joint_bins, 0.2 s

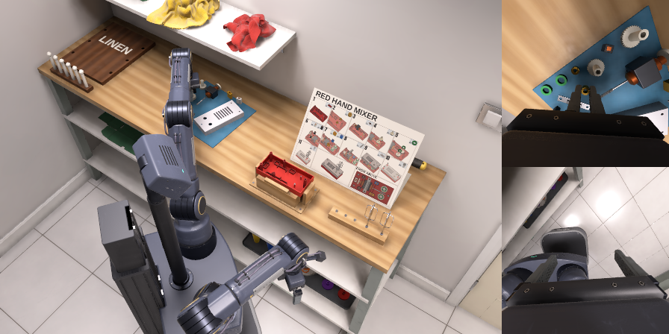R joints -39 -12 -19 108 -22 91 22, 295 -241 68, 0 0 -100, -1 -100 0, 110. L joints 58 15 -19 57 0 89 6, 181 689 44, 0 1 -100, 99 -13 0, 14. Torso joints 298. Base. Camera 17 -838 1484, 17 60 -79, 95 -30 -2

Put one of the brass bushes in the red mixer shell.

128 128 128 128 128 128 128 255 111 110 131 144 116 131 140 24 128 128 128 128
